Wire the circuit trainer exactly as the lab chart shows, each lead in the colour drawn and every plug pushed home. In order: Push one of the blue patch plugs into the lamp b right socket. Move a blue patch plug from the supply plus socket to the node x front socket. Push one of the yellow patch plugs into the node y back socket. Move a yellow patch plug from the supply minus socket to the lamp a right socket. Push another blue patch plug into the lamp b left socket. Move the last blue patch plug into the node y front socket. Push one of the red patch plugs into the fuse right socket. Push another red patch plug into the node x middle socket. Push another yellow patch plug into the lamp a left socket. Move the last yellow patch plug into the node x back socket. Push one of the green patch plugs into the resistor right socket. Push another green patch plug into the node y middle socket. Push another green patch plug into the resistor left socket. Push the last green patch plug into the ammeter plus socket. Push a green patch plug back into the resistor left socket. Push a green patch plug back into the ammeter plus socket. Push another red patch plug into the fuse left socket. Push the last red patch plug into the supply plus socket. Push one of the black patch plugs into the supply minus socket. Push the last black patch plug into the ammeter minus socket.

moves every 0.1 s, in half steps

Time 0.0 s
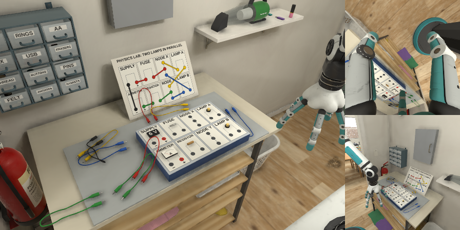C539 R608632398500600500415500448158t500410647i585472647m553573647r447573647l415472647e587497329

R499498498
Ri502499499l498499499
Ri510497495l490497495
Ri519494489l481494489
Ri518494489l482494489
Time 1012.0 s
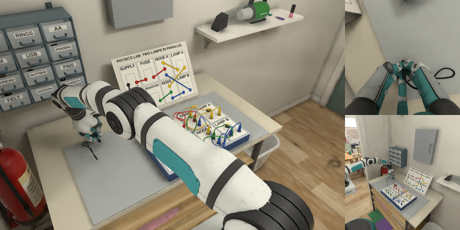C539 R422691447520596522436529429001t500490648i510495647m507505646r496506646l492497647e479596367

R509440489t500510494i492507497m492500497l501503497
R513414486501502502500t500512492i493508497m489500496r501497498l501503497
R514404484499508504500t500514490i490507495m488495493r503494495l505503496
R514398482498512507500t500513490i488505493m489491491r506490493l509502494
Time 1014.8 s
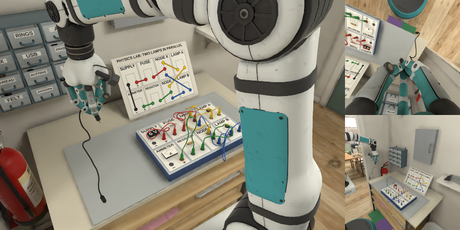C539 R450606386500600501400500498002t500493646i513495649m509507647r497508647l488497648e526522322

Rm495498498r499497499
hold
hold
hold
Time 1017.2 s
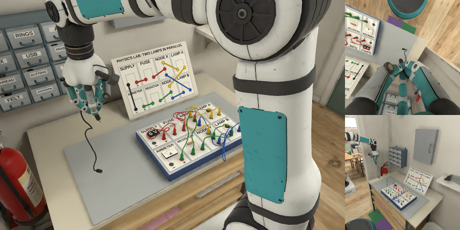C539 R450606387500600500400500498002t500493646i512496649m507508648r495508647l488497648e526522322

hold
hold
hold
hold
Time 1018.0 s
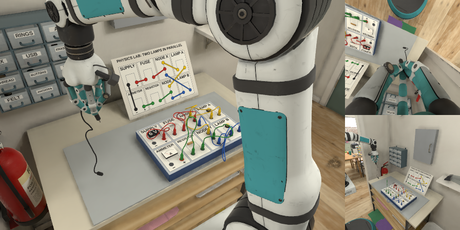C539 R450606387500600500400500498002t500493646i512496649m507508648r495508647l488497648e526522322

hold
hold
hold
hold
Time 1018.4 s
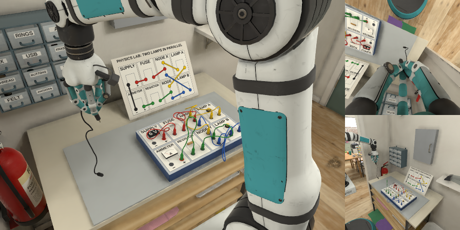C539 R450606387500600500400500498002t500493646i512496649m507508648r495508647l488497648e526522322

hold
hold
hold
hold
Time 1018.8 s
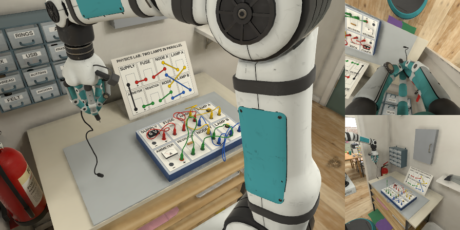C539 R450606387500600500400500498002t500493646i512496649m507508648r495508647l488497648e526522322

hold
hold
hold
hold
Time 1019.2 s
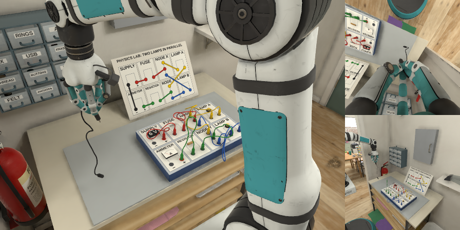C539 R450606387500600500400500498002t500493646i512496649m507508648r495508647l488497648e526522322

hold
hold
R495510491500518500500
R489520482500536500500
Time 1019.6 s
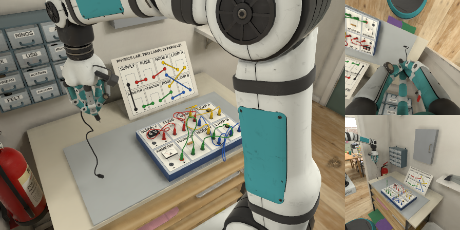C539 R449607386500600500400500503002t500493646i512496649m507508648r495508647l488497648e526522322

R486524479500548500500
R488522480501554502500
R491522482501558502500
R491520482498558501500
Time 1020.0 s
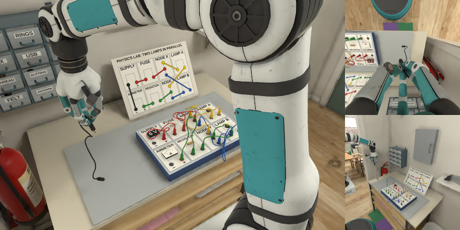C539 R446612382500600501409500541002t500493646i512496649m507508648r495508647l488497648e524522322

R489522484498558501500
R492524486500556500500
R495526489501556502500
R495528491501556502500
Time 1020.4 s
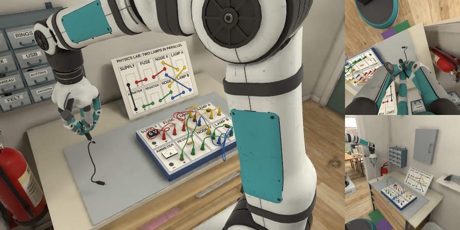C539 R443618379500600500434500575002t500493646i512496649m507508648r495508647l488497648e522523322

R498538494500550500500
R498544499500538500500
R501544502500522500500
R504540505
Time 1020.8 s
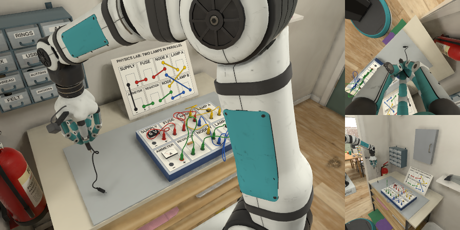C539 R442627379500600500458500591002t500493646i512496649m507508648r496508647l488497648e519524324

R510534520501500502500
R518530536
R529530554
R539534566
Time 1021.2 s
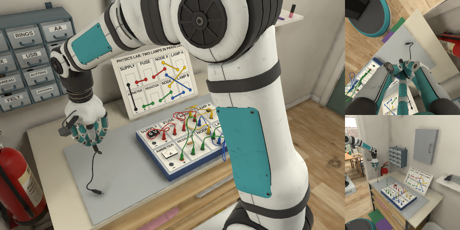C539 R446635386500600500458500591002t500493646i512496649m507508648r495508647l488497648e517526329

R547532572500492500500
R551530573500482500500
R551528573502474499500
R553532571502466499500
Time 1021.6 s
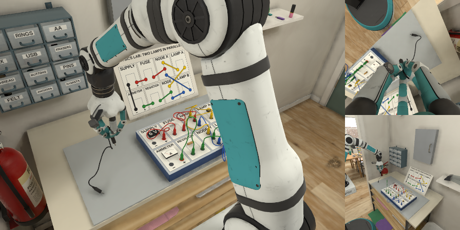C539 R455642402500600500447500585002t500493646i512496649m507508648r495508647l488497648e516529337

R553534571500462500500
R553534571501458502500
R552538569502456501500
R552540567502456499500
